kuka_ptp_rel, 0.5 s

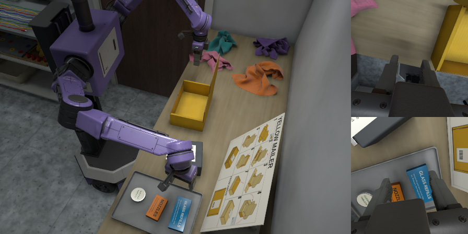R joints 128 53 33 65 -29 -90 -52, 575 -496 908, 6 5 -100, 97 -25 5, 66. L joints 139 23 40 94 -21 -81 61, 521 147 947, 0 0 -100, -6 -100 0, 40. Torso joints 652. Base. Camera 634 -915 1766, -13 63 -76, 98 22 1

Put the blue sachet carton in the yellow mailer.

R: PTP_REL {A1 -15.09, A2 -4.41, A3 3.74, A4 -19.52, A5 4.49, A6 -0.78, A7 -16.66}
L: PTP_REL {A1 0.10, A2 0.04, A3 0.02, A4 -0.02, A5 0.10, A6 -0.13, A7 0.01}
SET_torso({t1 -0.9})
